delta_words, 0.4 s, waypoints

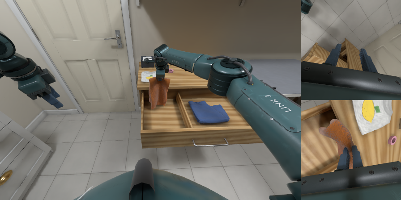R 63 348 607, 4 90 44, 8 -44 89, 9. L -352 262 298, 0 98 20, -62 -16 77, 49. Base. Head -3 41. Camera 604, 0 66 75, 100 0 0

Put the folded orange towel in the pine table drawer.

R right 24 down 60 near 110 tipnear 2 ccw 5 close 4 L right 0 B500500500
